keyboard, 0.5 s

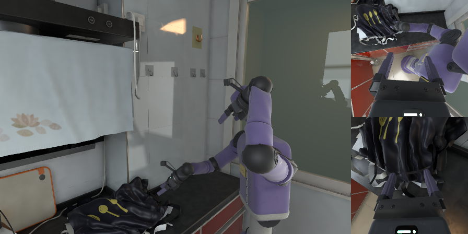R -68 546 1002, -74 66 11, 15 0 99, 61. L 198 138 764, -33 68 65, 87 -6 50, 68. Camera 1506, 0 17 99, 100 -1 0

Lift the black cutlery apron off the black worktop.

R> a51 f56 s29 q2 l3 x33 L> a1 s1
